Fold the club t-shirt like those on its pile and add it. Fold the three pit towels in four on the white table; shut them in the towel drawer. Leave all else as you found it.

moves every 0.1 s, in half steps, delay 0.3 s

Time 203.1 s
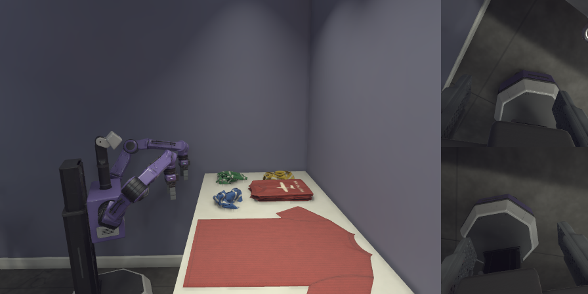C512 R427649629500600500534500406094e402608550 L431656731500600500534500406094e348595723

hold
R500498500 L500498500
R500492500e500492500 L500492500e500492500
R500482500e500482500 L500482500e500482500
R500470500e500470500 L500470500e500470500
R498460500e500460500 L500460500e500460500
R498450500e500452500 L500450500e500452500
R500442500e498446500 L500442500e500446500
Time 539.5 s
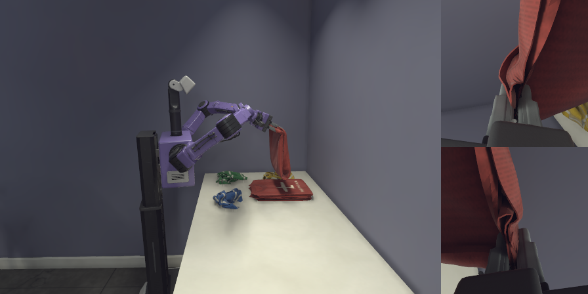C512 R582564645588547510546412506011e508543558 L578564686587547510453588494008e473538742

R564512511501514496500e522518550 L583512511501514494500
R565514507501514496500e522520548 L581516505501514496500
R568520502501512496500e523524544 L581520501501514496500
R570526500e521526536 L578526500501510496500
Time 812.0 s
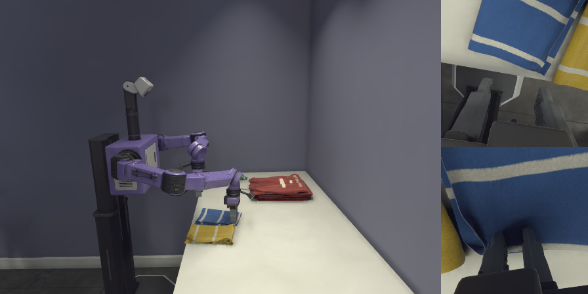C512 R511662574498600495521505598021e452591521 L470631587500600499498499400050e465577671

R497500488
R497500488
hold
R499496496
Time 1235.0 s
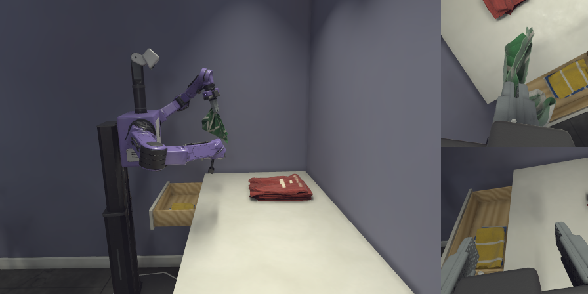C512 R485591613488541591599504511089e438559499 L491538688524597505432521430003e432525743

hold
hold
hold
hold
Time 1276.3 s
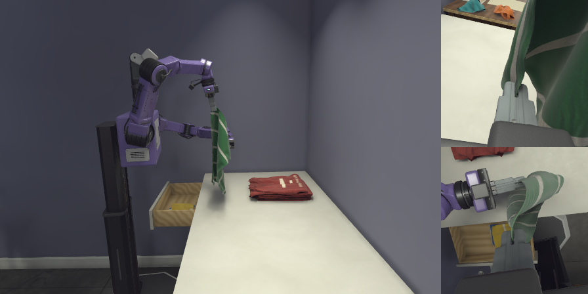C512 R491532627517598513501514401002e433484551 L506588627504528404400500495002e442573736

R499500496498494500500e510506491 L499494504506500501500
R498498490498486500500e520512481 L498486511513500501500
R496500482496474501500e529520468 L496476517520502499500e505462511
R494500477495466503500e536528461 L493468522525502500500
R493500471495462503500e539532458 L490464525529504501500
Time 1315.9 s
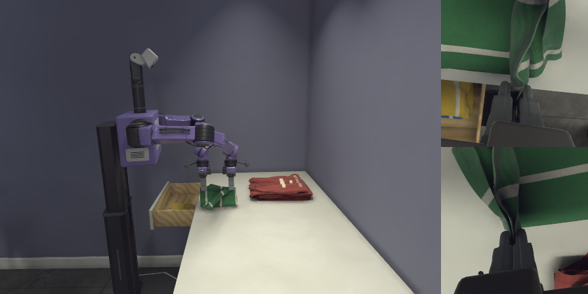C512 R510641628499599489502511599004e480553563 L472641629500599485498485401011e459558715

hold
hold
hold
hold
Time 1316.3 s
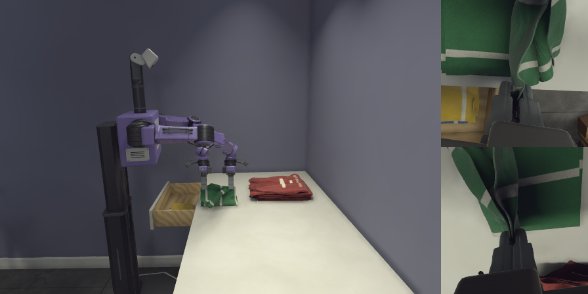C512 R510644637499599484502516599004e480555575 L472644638500597476498476403011e452561727

hold
hold
R499502504 L500506508498500500500
R500506510498500500500 L500512516494500501500
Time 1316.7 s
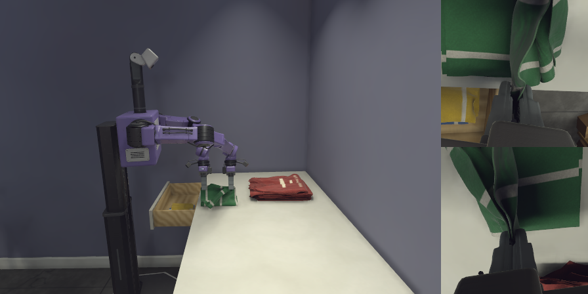C512 R510644637500599484502516599004e479556576 L472644638500597476498476403011e452561727

R498512519496500501500 L499522529490500500500
R498516527494500499500 L501530537485500499500
R499520529494500499500 L499536539484500500500
R498520527494500499500 L501540539482500500500e453530544
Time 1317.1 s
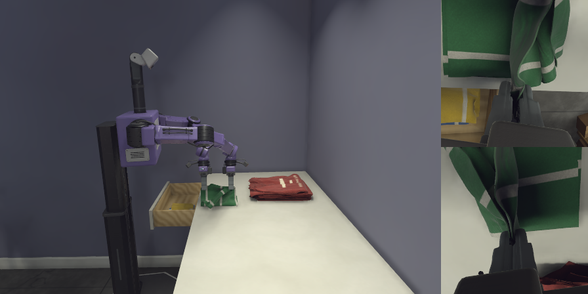C512 R510644637499599484502516599004e479556576 L472645639500597475498475403011e451562729

R497522523494500499500 L500544533482500500500e453534538
R497520521 L501544531482500500500
R498518517496500499500 L501538522484500500500
R498514511496500499500 L500530516
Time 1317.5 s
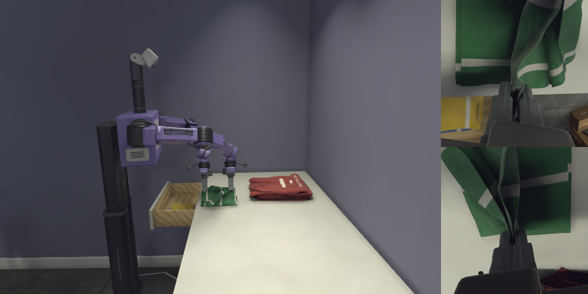C512 R510647642499598480502520598004e478559583 L472650645499594466498466406011e444566735

L500518508494500499500
hold
hold
hold
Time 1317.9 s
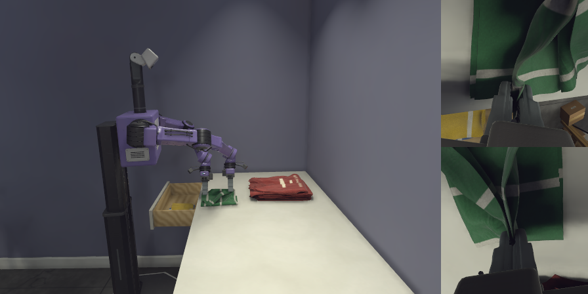C512 R510650645499597478502522597004e475562589 L472657649499590457498457410011e438570740

hold
L499504504496500501500
L500508510494500499510
L500508516494500499506
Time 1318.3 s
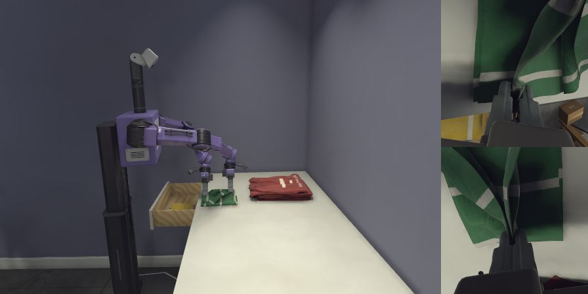C512 R510651645500597477502523597004e475562590 L472658650499590456498456410011e438571740

L501504520496500501510
L501498520498500500500
L501494520498500500522
R500500500 L501490520
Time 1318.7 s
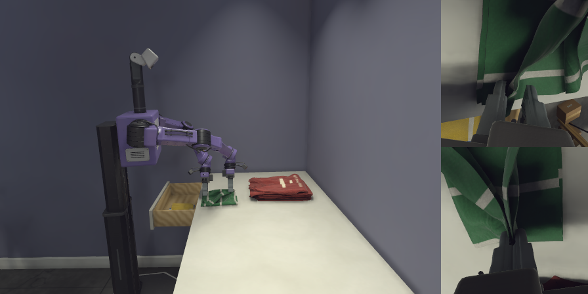C512 R510651645500597477502523597004e475562590 L472659651499589454498454411017e436571741

L499486521
L499484523
L498482527
L498472527502500500500e478486520
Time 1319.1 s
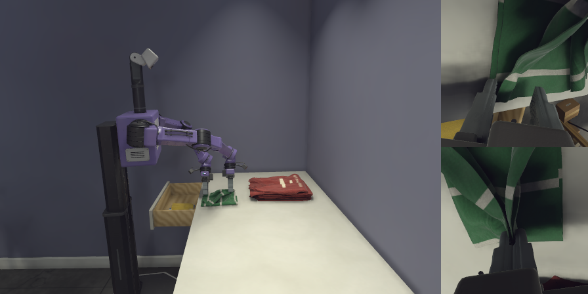C512 R510651645500597477502523597004e475562590 L472658654499588453498453412040e434570743

L496458526504500501492e478480520
L496448507508500500500
L495446489510500500494
L497458478510500500500
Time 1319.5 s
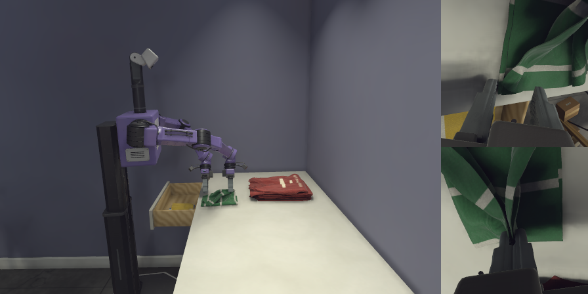C512 R510651645500597477502523597004e475563590 L472655659499588453499453412040e431568746

L499470478508500500500
R500500500 L499484486
L498492492
hold
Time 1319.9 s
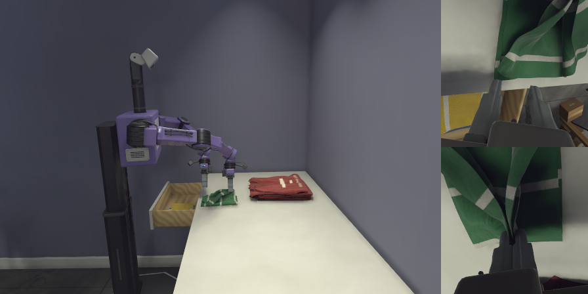C512 R510651645500597477502523597004e475562590 L472647659499590457498457410030e431564747

hold
hold
L501500487496494499500
L502500475491484498500
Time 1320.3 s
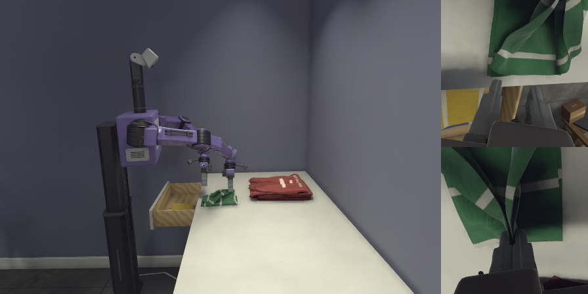C512 R510651645500597477502523597004e475563590 L471645657499591459499459409030e433563746

L505502460487474497500
L506502449483466498500e501522496
L507504443479462497500e500532492
L508504440479458497500
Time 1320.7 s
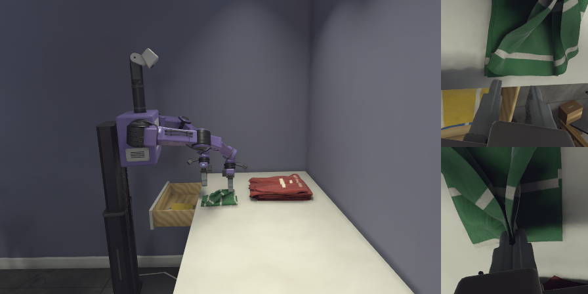C512 R510651645500597477502523597004e475562590 L472645656500591458500458409030e433563746

L511508442478458495500
L511510444478458493500
L513516443479458491500
L514520447481458490500
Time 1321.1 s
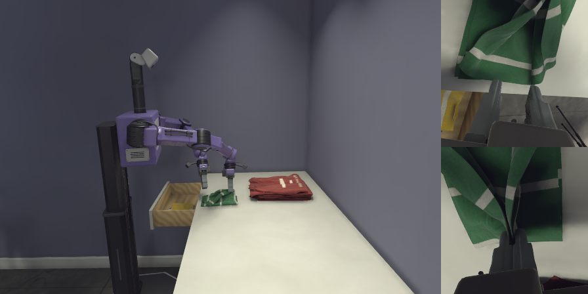C512 R510651645500597477502523597004e475563590 L473645646512586450519448416030e433567745

L519526448481456490500
L519530452481458488500
L517528461485464489500
L512522472488472493500
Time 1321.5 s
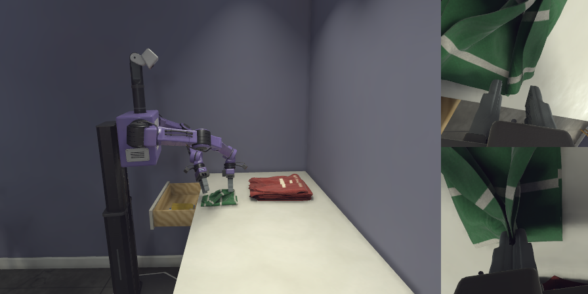C512 R510651645500597477502523597004e475563590 L475648637528579445535438430030e433577742

L509512486
hold
hold
hold
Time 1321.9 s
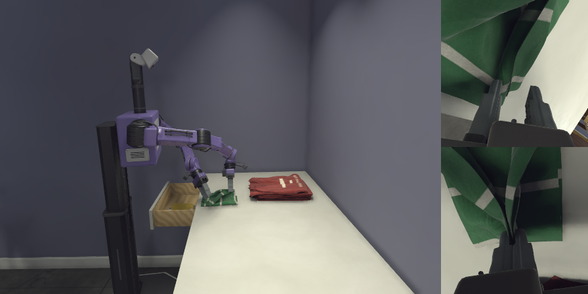C512 R510651645500597477502523597004e475563590 L478652630544572446545431444030e429590736

L500500500
hold
L501504498
L504510493
L508512490
L511512485
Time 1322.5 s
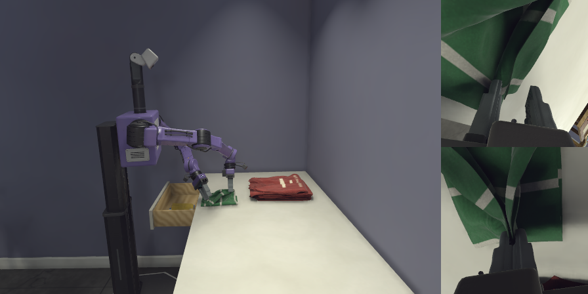C512 R510651645500597477502523597004e475563590 L478653629546571446547429447030e428592736

L514510482
L514508482
L513504487
hold
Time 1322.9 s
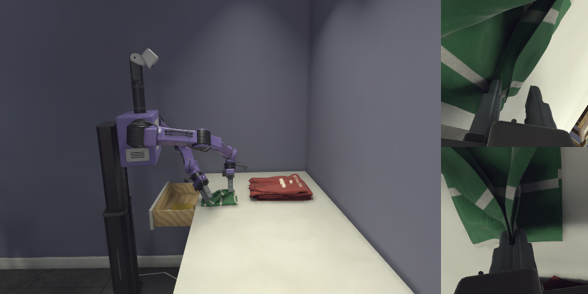C512 R510651645500597477502523597004e475563590 L480655628546571446547429447030e429593734

L503500497
hold
hold
hold
